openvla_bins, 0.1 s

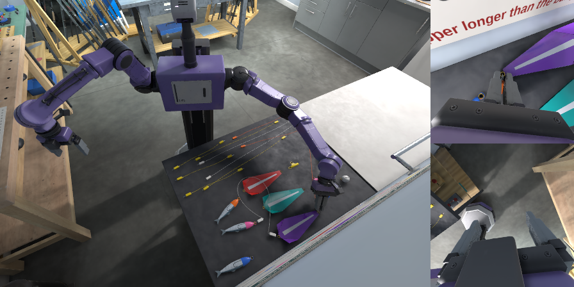R -564 32 791, 0 59 80, -100 4 -4, 94. L 477 291 920, -7 96 29, -99 -9 6, 11. Base. Camera 934, 1 -59 -81

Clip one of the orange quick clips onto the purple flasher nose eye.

128 128 128 128 128 128 255 128 128 128 128 128 128 0 128 128 128
